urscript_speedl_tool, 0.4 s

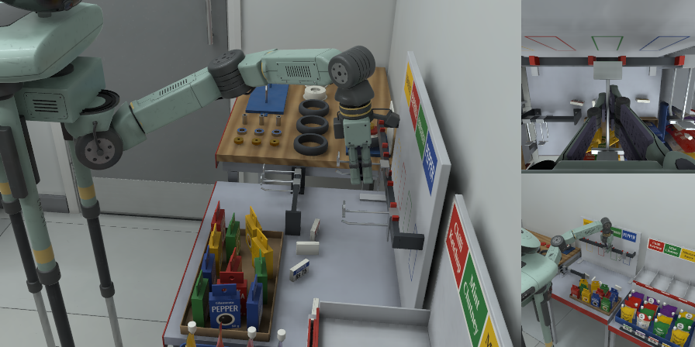R 216 639 1036, 16 99 -2, -12 0 -99, 3. Base. Camera 918, 0 52 85, 100 0 0

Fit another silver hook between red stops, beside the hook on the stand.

speedl(in_tool([0.017, 0.000, 0.005, 0.00, -0.01, 0.00]), a=5)
rq_move(254)
set_base([0.000, 0.000, 0.000])
